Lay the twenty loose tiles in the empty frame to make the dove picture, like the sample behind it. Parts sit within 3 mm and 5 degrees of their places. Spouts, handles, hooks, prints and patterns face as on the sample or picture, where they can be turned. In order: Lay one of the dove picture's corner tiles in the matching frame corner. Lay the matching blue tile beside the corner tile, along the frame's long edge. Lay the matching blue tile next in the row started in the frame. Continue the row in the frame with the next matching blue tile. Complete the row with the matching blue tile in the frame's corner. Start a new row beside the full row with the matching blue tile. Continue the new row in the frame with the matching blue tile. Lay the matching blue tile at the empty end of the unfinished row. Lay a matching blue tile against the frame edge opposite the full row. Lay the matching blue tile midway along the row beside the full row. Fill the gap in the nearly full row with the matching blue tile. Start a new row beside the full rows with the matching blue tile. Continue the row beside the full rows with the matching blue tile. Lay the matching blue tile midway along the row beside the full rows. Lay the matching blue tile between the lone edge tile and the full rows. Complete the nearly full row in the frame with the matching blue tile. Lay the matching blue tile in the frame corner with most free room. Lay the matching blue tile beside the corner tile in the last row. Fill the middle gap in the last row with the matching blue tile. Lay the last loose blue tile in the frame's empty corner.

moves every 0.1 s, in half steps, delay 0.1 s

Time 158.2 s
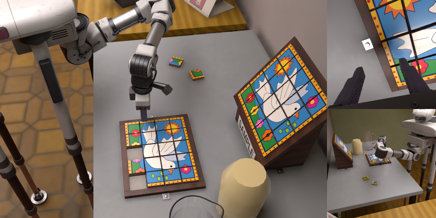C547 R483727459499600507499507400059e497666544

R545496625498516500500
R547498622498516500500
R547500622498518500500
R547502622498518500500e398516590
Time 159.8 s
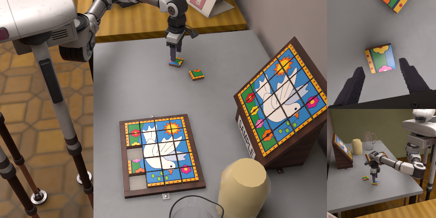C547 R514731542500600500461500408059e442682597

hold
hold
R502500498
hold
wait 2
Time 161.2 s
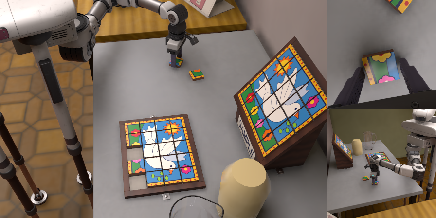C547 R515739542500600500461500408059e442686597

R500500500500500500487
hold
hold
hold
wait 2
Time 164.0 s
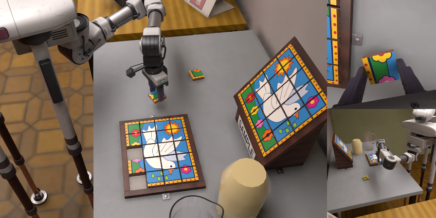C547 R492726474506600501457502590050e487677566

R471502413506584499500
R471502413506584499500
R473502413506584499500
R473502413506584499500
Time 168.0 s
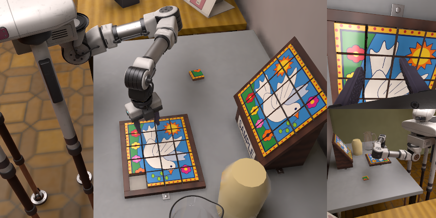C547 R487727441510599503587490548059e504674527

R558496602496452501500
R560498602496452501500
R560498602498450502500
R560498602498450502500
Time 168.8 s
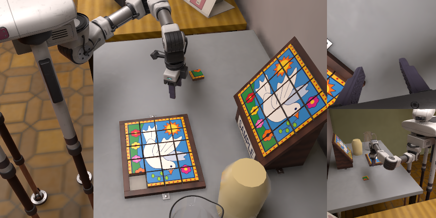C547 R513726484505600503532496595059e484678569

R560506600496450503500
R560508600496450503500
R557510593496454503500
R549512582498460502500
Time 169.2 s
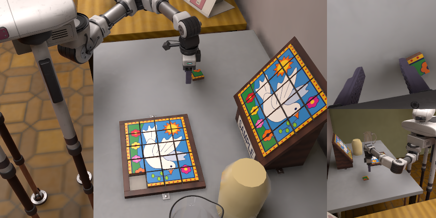C547 R527728508501600501491499600059e472680581

R536514561498472500500
R522514539500482500500
R511508517500492500500
hold
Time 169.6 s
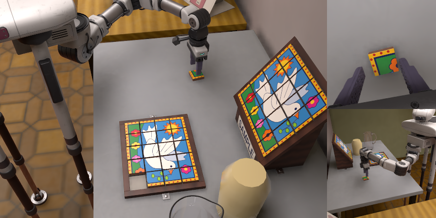C547 R534731520500600500473500596059e470682584

hold
R500500500
R502504500
R504520499
R504536501
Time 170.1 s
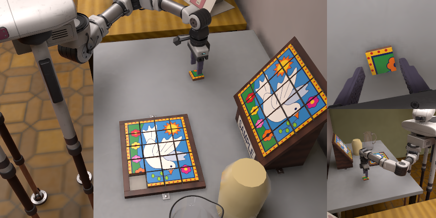C547 R534731520500600500473500596059e470683584

R504538501
R502530500
R500518498
R500508500
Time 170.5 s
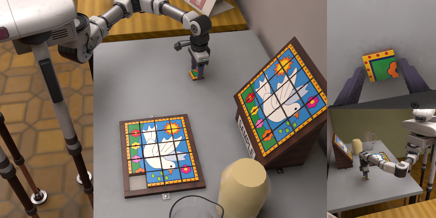C547 R535738520500600500473500596059e470686584

hold
hold
R500500500500500500487
hold
hold
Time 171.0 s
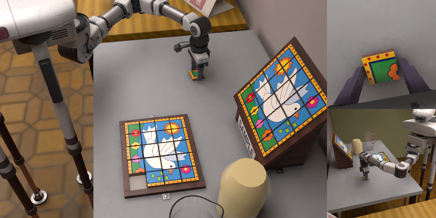C547 R535739520500600500473500596059e470686584

hold
hold
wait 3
R500478500
R497460496
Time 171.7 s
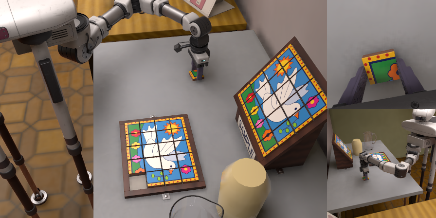C547 R535739520500600500473500596050e470686584

R491460481
R482470462
R472478434502502500500
R460480407502504502500e541490465
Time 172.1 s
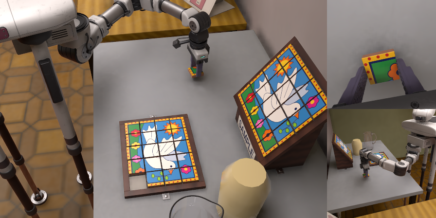C547 R533732516500600500473500596050e471682583

R453484390502504502500e552488454
R450486384502504502500
R448488383502504502500
R448490383502504500500
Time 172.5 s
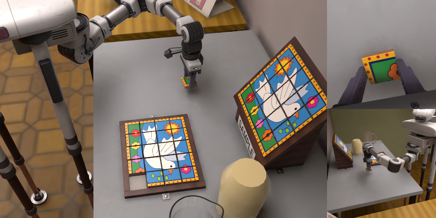C547 R522728491500600503476497597050e484677569

R448494383502504500500
R448496385502504502500
R448498385502504502500
R450498382502504502500
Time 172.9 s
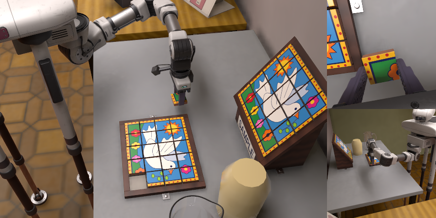C547 R512726469500600505478495597050e494674556

R450500382502504500500
R448500383500504500500
R448500385500504502500
R450502384502506502500
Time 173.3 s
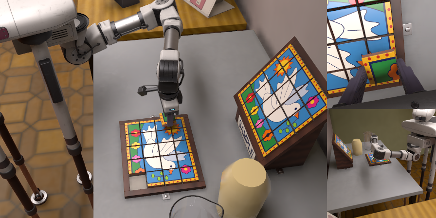C547 R499726441499600507481493598050e504670525

R450504382
R450504382500504500500
R448504383500504500500
R450506384502504500500
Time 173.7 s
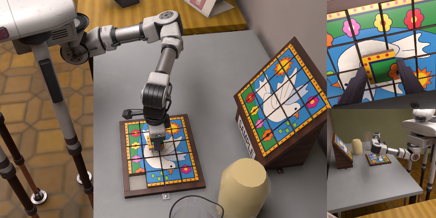C547 R490727419499600509484491598050e505670504

R453506392502504502500
R459508403500504502500
R469510430
R481508456
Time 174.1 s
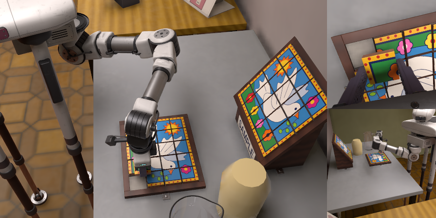C547 R479729396498599511487489599050e500671479

R493504481500500500500
hold
hold
hold
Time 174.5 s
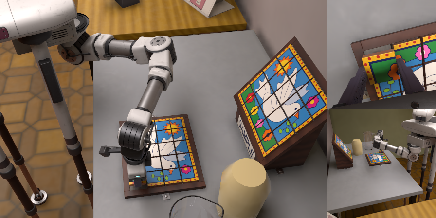C547 R477730390498599511488489599050e497672473

hold
hold
R500500502
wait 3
R500512500
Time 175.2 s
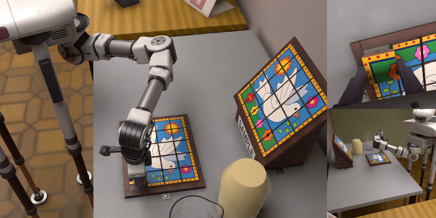C547 R477730391498599511488489599050e497672473

R500524500
R500528500502500498500
R500522500
R500514498500500500500
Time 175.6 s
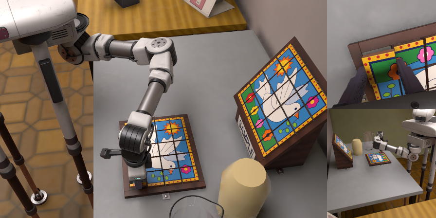C547 R477734391499599512487489599050e498674473

R500508500500500500510
R500504500500500500509
hold
hold
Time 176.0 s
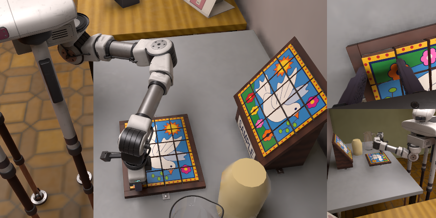C547 R477736391499599511487489599050e498675473

hold
hold
hold
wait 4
R500482502498500500500
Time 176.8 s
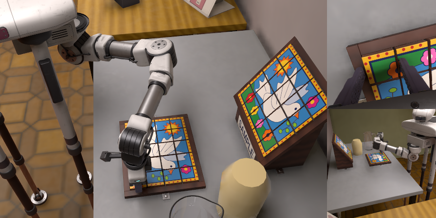C547 R477736391499599511487489599059e498675473

R499460504496500501531
R490430516492500499500
R482408531490500500500
R473400551490500498500
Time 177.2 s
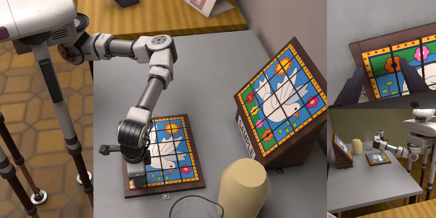C547 R476728392499600508487492599059e498671476

R469406561490500500500
R474430555494500499500
R482456539496500501500
R489480520
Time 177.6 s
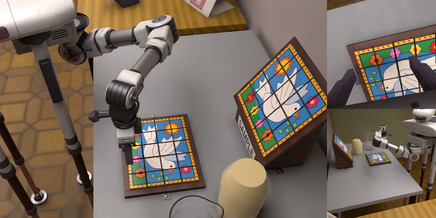C547 R470708403500600501487500599090e499661488

hold
hold
hold
hold
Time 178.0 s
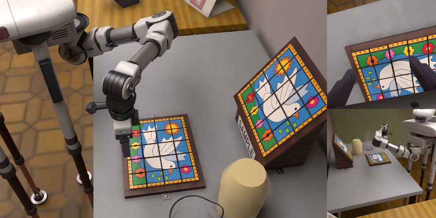C547 R469706406500600500487500599090e499659491

hold
hold
hold
hold
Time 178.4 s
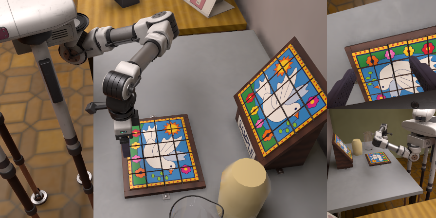C547 R469706406500600500487500599090e499659491

hold
hold
hold
hold
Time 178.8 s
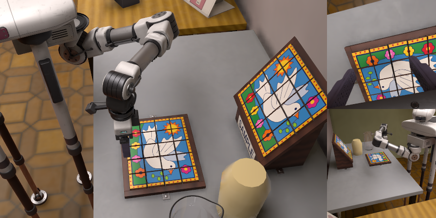C547 R469706406500600500487500599090e499659491

done
